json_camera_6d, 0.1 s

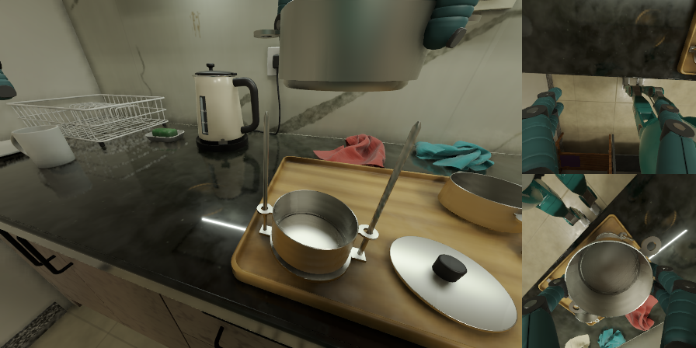R 68 -109 135, 1 86 50, -54 -42 73, 98, tips 0 -59 146, 12 56 147, -12 57 147. L -276 -84 151, 0 86 50, 95 15 -26, 126, tips 0 75 145, 12 -74 147, -12 -74 147. Base. Head 18 30. Camera 1069, 0 -86 -50
{"right": {"position": [0.068, -0.109, 0.135], "rotation": [-0.839, 0.283, -0.465, -0.544, -0.418, 0.728], "gripper": 0.098, "thumb": [0.000, -0.059, 0.146], "index": [0.012, 0.056, 0.147], "middle": [-0.012, 0.057, 0.147]}, "left": {"position": [-0.276, -0.084, 0.151], "rotation": [0.302, -0.481, 0.823, 0.953, 0.152, -0.261], "gripper": 0.126, "thumb": [0.000, 0.075, 0.145], "index": [0.012, -0.074, 0.147], "middle": [-0.012, -0.074, 0.147]}, "base": [0.000, 0.000, 0.000], "head": [0.308, 0.528]}

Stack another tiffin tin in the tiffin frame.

{"right": {"position": [0.067, -0.086, 0.145], "rotation": [-0.852, 0.272, -0.448, -0.524, -0.424, 0.739], "gripper": 0.083, "thumb": [0.000, -0.028, 0.145], "index": [0.012, 0.030, 0.147], "middle": [-0.012, 0.031, 0.147]}, "left": {"position": [-0.276, -0.084, 0.151], "rotation": [0.302, -0.481, 0.823, 0.953, 0.152, -0.261], "gripper": 0.126, "thumb": [0.000, 0.075, 0.145], "index": [0.012, -0.074, 0.147], "middle": [-0.012, -0.074, 0.147]}, "base": [0.000, 0.000, 0.000], "head": [0.308, 0.528]}
